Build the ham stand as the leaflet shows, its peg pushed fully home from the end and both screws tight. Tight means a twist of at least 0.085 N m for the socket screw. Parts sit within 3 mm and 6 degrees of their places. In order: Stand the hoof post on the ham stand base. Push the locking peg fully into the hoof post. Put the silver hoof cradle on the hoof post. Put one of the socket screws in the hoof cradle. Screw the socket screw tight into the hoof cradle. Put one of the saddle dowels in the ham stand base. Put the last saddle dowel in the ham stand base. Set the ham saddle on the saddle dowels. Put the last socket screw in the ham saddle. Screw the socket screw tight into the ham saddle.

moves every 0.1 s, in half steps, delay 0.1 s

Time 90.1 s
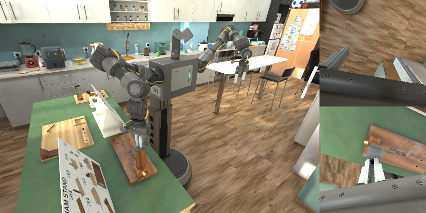C529 R479641402500600499416501555009e438544440 L664615570500600500578500563110e647529628

R500500500500624498500
R500500500500622498500
R500500500502622500500
R500500500502622500500
R500500502500624500500
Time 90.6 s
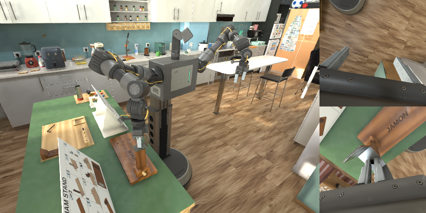C529 R479641402500600500507500600009e435547439 L664615570500600500578500563110e647529628

R500500502500624498500
R500500500500624498500
R500500500502624498500
R500500500502624500500
R500500500502596500500
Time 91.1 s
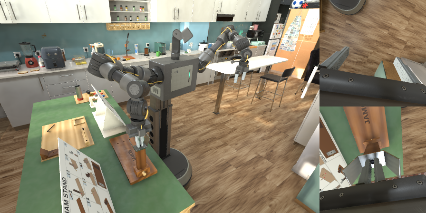C529 R479641402501600499591500540009e433551439 L664615570500600500578500563110e647529628

R500498500500550500500
hold
R500498500500502500500
hold
R500500500500500500510
R500500502500500500509
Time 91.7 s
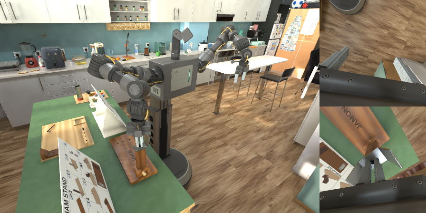C529 R479641402500600500600500508009e433552438 L664615570500600500578500563110e647529628

hold
R500500500
R500500500500492500500
R500500500500452500500
R500500500500408500500
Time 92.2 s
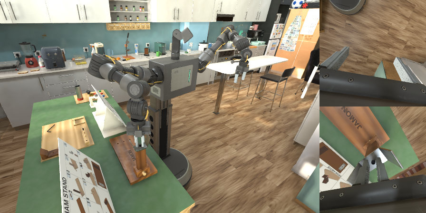C529 R479641402500600500599500510018e433552438 L664615570500600500578500563110e647529628

R500500500500382500500
R500500500500378500500
R500500500498376500500
R500500500498376500500
R500500500500378500500
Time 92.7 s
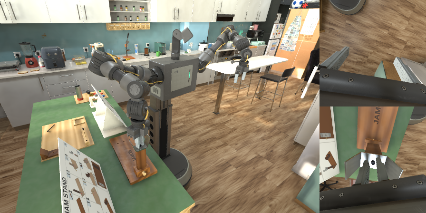C529 R479642402500600500551500586018e435549439 L664615570500600500578500563110e647529628

R500498500500378502500
R500498500500376502500
R500500500500376500500
R498500500500376500500
R498500500498376500500
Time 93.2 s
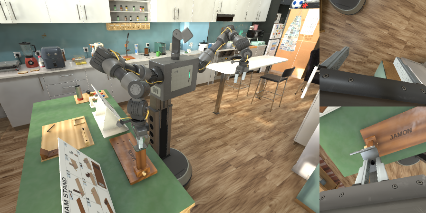C529 R479641402500600500449500586018e438545440 L664615570500600500578500563110e647529628

R500500500498376500500
R500500502500378500500
R500498502500378500500
R500498500500378500500
R500500500500378500500
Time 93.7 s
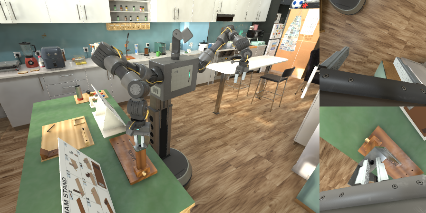C529 R479642403500600500400500497018e440540441 L664615570500600500578500563110e647529628

R500500500498376500500
R500500500498376500500
R500500498500378500500
R500500500500376502500
R500500500500386500482
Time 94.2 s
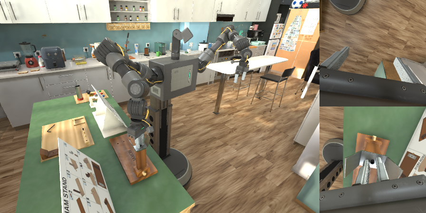C529 R479642402500600499455499411018e444536442 L664615570500600500578500563110e647529628

R500498500500424500500
hold
hold
hold
R500500500
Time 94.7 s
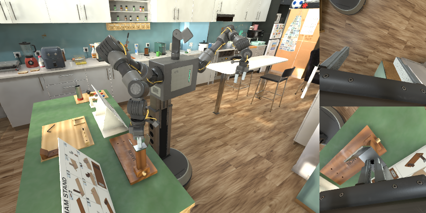C529 R479641402500600499508499400009e446534442 L664615570500600500578500563110e647529628

R500500500500508500500
R500500500500548500500
R500500500500592500500
R500500500500616500500
R498500500500620500500
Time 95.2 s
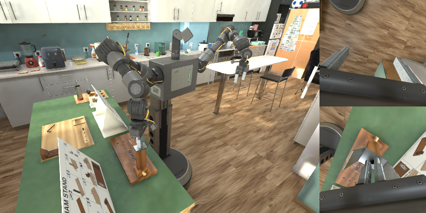C529 R479641402500600499467500406009e445535442 L664615570500600500578500563110e647529628

R500500500500622500500
R500500500500622500500
R500500500500622500500
R500500500500624498500
R500500500500624500500
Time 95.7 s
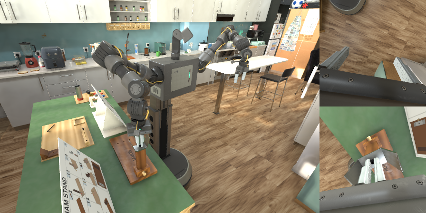C529 R479641402500600500401500483009e441540441 L664615570500600500578500563110e647529628

R500500500500622500500
R500500500500622500500
R500500500500622500500
R500500500500622500500
R500500500500622500500
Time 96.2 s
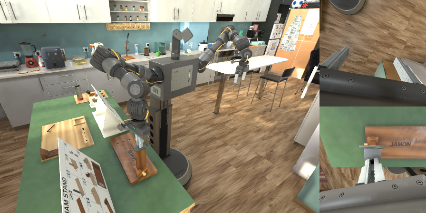C529 R479641402500600500438500579009e438544440 L664615570500600500578500563110e647529628

R500500502500622498500
R500500500500624498500
R500500500500622498500
R500500500502624500500
R500500500502622500500
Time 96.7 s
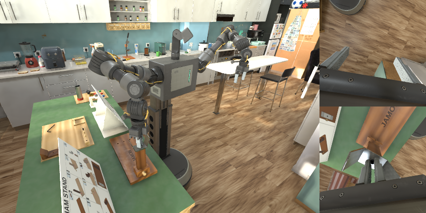C529 R479641402501600499539500592009e435548439 L664615570500600500578500563110e647529628

R500500500500622500500
R500500500500624500500
R500500502500616498500
R500500500500576498500
R500500500500532500500
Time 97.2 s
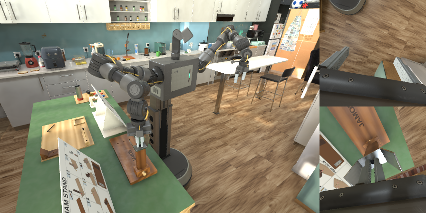C529 R479642402501600499599500515009e433552438 L664615570500600500578500563110e647529628

hold
hold
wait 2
R498500500
hold
hold
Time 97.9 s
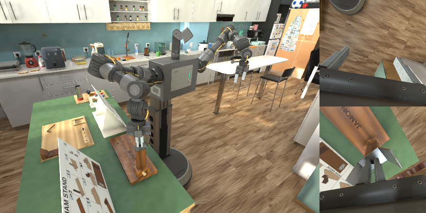C529 R479642402500600499600500509009e433552438 L664615570500600500578500563110e647529628

hold
R500502500500500500510
R498502500500500500508
hold
hold
hold
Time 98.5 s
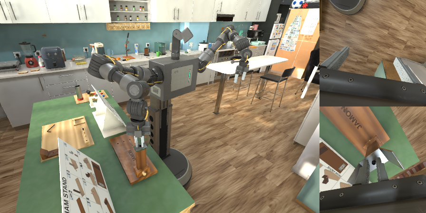C529 R479642402500600499600500509017e433552438 L664615570500600500578500563110e647529628

R502500500
R502500500500474500500
R500500500500430500500
R500500500500394500500
R500500500500380500500
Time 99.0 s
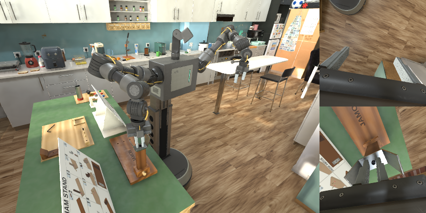C529 R479642402501600500592500539017e433552438 L664615570500600500578500563110e647529628

R500500500498378500500
R500498500498376500500e505490503
R500498500498376500500
R500498500500378502500
R500500500500378502500
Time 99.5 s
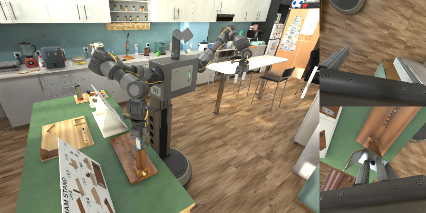C529 R479642402501600499511501599017e435549439 L664615570500600500578500563110e647529628

R500500500500376500500
R500500500500376500500
R500500500498378500500
R498500502498378500500
R500500500500376500500
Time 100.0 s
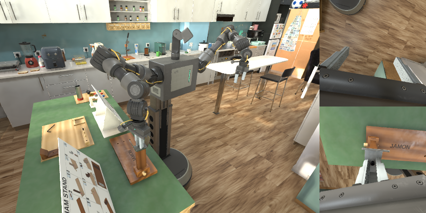C529 R479642402500600500418500558017e438544440 L664615570500600500578500563110e647529628

R500500500500376500500
R500500500500376500500
R500498500498378500500
R500498500498378500500
R500500500498376500500
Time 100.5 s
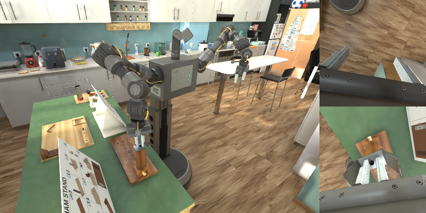C529 R479642402500600499410500456017e441540441 L664615570500600500578500563110e647529628

R500500500500376500500
R500500500500378500500
R500500500500378500500
R500500500500402500483
R500498500500448500500
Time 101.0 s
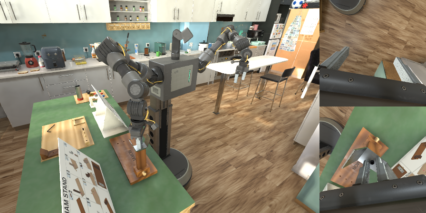C529 R479642402501600500495500400017e445536442 L664615570500600500578500563110e647529628

hold
R500500500
hold
hold
R500500500500526500500
R500500500500572500500
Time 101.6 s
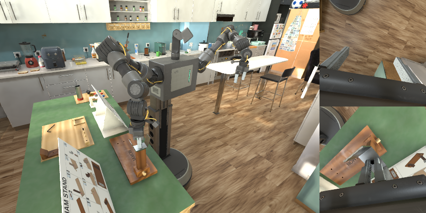C529 R479642402501600500508500400009e445535442 L664615570500600500578500563110e647529628

R500500500500608500500
R498500500500620500500
R498500500500622500500
R500500500500622500500
R502500500500624500500
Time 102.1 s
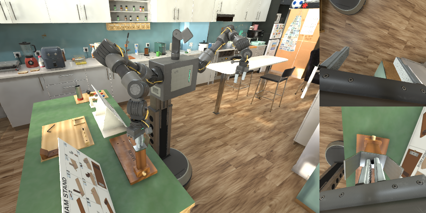C529 R479642402500600500431500427009e442538441 L664615570500600500578500563110e647529628

R500500500500622500500
R500500500500622500500
R500500500500624498500
R500500500500622498500
R500500500500624500500
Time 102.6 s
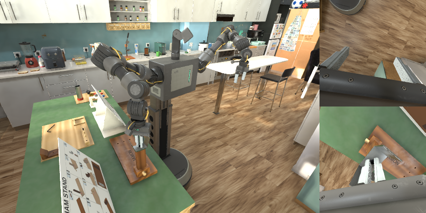C529 R479642402500600499403500525009e439543440 L664615570500600500578500563110e647529628

R500500500502624500500
R500500500502624500500
R500500500500622500500
R500500500500622500500
R500500500500624498500
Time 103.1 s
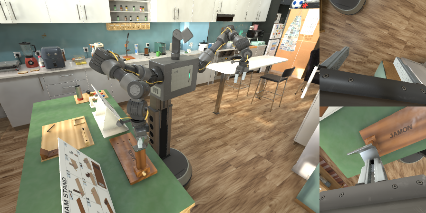C529 R479642402500600500476500597009e436547439 L664615569500600500578500563110e647529628

R500500500500622498500
R500500500500622500500
R500500500502622500500
R500500500502622500500
R500500500500624500500
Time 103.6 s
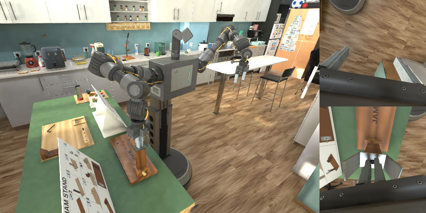C529 R479642402500600500573500568009e434550439 L664615570500600500578500563110e647529628

R500500500500596500500
R500500500500552498500
hold
hold
hold
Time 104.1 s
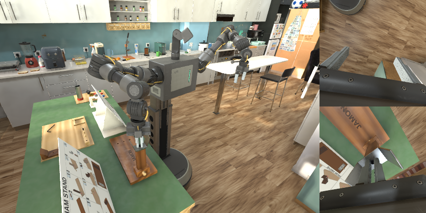C529 R479642402501600500600499508009e433553438 L664615570500600500578500563110e647529628

R500500500500500500510
R500500500500500500508
hold
hold
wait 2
R500500502500474500500
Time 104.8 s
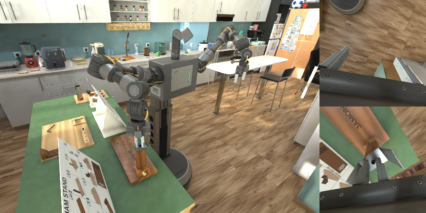C529 R479642402501600500600499509017e433553438 L664615570500600500578500563110e647529628

R500500502500430500500
R498500500498392500500
R500500500498380500500
R500500500498378502500
R500498500498378502500
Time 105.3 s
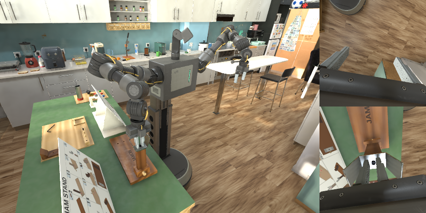C529 R479642402501600499576500566017e433551439 L664615570500600500578500563110e647529628

R500498500498376500500
R500500500500376500500
R500500500500378500500
R500500500500378500500e506490501
R500500500498376500500
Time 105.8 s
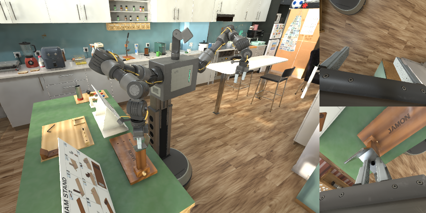C529 R479642402501600500479501598017e436547440 L664615570500600500578500563110e647529628

R500500500498376500500
R500500500498378500500
R500498502498378500500
R500500502498378500500
R500500500498376500500
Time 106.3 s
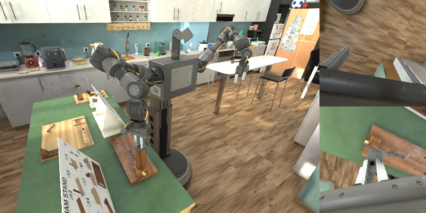C529 R479642402501600500404501529017e438543440 L664615570500600500578500563110e647529628

R498500500500376500500
R500498500500376500500
R500498500498376500500
R500500500498378500500
R500500500498378500500
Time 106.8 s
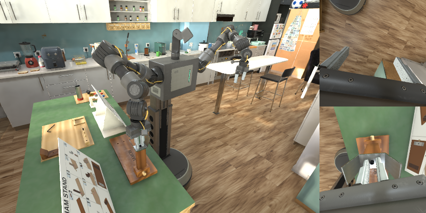C529 R479642402501600500429501429017e441539441 L664615570500600500578500563110e647529628

R500500500498378500500
R500500500500404500483
R500500500500448500500
hold
hold
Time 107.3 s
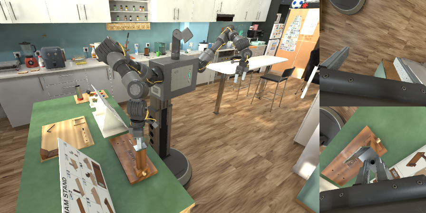C529 R479642402501600500508500400015e445535442 L664615570500600500578500563110e647529628

hold
hold
R500500500500526500500
R500500500500572500500
R500500500500608500500
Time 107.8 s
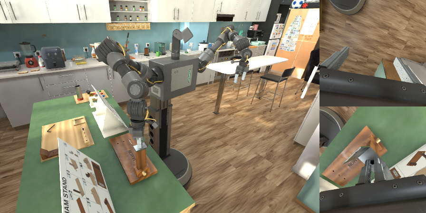C529 R479642402501600500497500400009e445536442 L664615570500600500578500563110e647529628

R500500500502622500500
R500500500502624500500
R500500500500624500500
R500500500500624500500
R500500500500624500500
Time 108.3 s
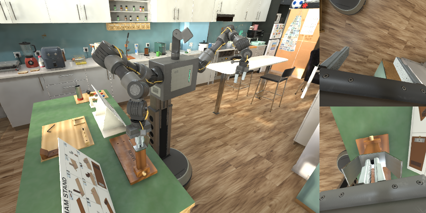C529 R479642402501600500412500453009e441540441 L664615570500600500578500563110e647529628

R500500500502622500500
R500500500500624500500
R500500500500624500500
R500500500500622498500
R498500500502622498500
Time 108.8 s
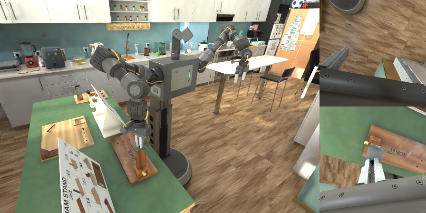C529 R479642402500600499416501555009e438544440 L664615570500600500578500563110e647529628

R500500500502624498500
R500500500502622500500
R500500500502624500500
R500500500500624500500
R500500500500624500500
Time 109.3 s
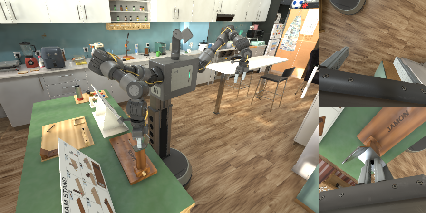C529 R479642402501600499508501600009e435548439 L664615570500600500578500563110e647529628

R500498500502622500500
R500498500502624500500
R500498500500624500500
R500498500500622500500
R500498502500596498500
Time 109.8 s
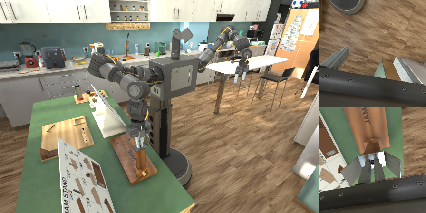C529 R479642402500600499591500541009e434551438 L664615569500600500578500563110e647529628

R500498502500552498500
hold
hold
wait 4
R502496500
hold
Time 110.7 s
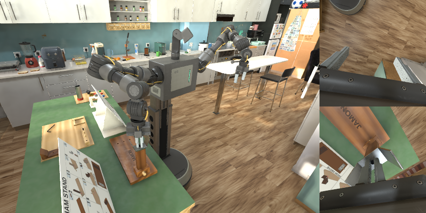C529 R479642402501600499600499509009e433553438 L664615569500600500578500563110e647529628

hold
hold
R500498502500500500510
R500498502500500500508
hold
hold
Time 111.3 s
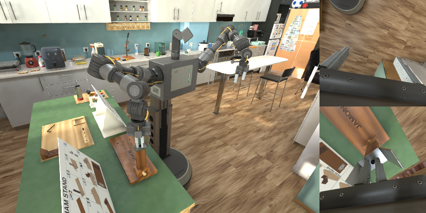C529 R479642402501600499600499509018e433553438 L664615569500600500578500563110e647529628

R500500500500492500500
R498500500500452500500
R498500500500408500500
R500500500500384502500
R500500500498380502500
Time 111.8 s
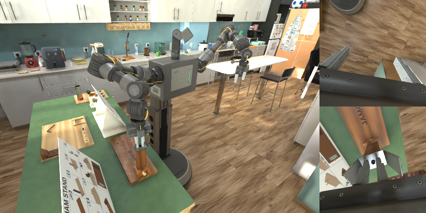C529 R479642402501600500588499548017e433552438 L664615569500600500578500563110e647529628

R500500500498378500500
R500500502500378500500
R500500502500376502500
R500500500498376500500
R500500500498378500500e503492504
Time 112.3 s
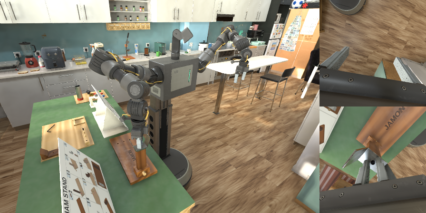C529 R479642402500600500500500600017e436547439 L664615570500600500578500563110e647529628

R500498500498378500500
R498500500500378502500
R500500500500376502500
R500500500498378500500
R500498500498378500500
